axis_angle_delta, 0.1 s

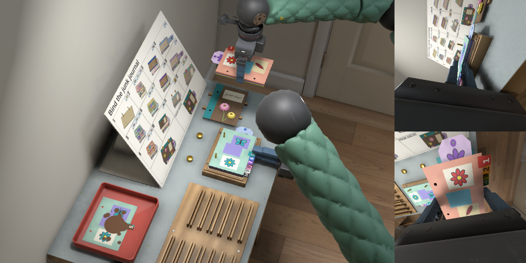R 755 -284 185, 0 0 -100, 17 -99 0, 101. L 630 -129 35, 99 17 -1, -1 0 -100, 12. Base. Camera 276 971 1524, 28 -56 -78, -88 -48 3

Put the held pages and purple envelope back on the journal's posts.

right position: 0.0 0.0 0.0; gripper: 9.1
left position: -0.7 -0.1 -0.1; rotation: -0.26 -0.96 -0.07 0.1
